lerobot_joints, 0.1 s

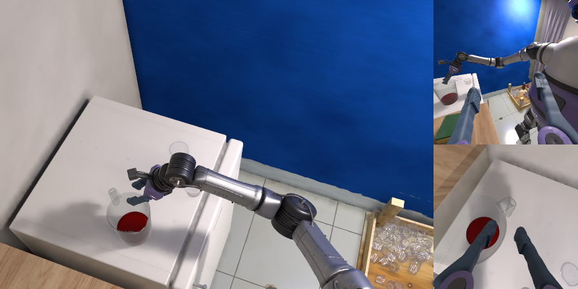R joints 45 48 -24 78 -121 69 -1, 662 -447 139, 62 15 -77, 16 -98 -6, 35. L joints 56 29 -36 94 -45 79 -38, 430 51 352, -44 -90 -7, -87 40 29, 100. Torso joints 266. Camera 299 10 1271, 15 -51 -84, -94 -33 3
{"right_j1.pos": 45.4, "right_j2.pos": 47.7, "right_j3.pos": -24.2, "right_j4.pos": 77.6, "right_j5.pos": -121.1, "right_j6.pos": 69.2, "right_j7.pos": -1.3, "right_grip.pos": 35, "left_j1.pos": 56.0, "left_j2.pos": 28.6, "left_j3.pos": -36.3, "left_j4.pos": 94.3, "left_j5.pos": -44.6, "left_j6.pos": 79.3, "left_j7.pos": -38.3, "left_grip.pos": 100, "t1.pos": 265.7}

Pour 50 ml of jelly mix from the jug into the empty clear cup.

{"right_j1.pos": 45.4, "right_j2.pos": 47.7, "right_j3.pos": -24.2, "right_j4.pos": 77.6, "right_j5.pos": -121.1, "right_j6.pos": 69.2, "right_j7.pos": -1.4, "right_grip.pos": 0, "left_j1.pos": 56.0, "left_j2.pos": 28.6, "left_j3.pos": -36.3, "left_j4.pos": 94.3, "left_j5.pos": -44.6, "left_j6.pos": 79.3, "left_j7.pos": -38.3, "left_grip.pos": 100, "t1.pos": 265.7}
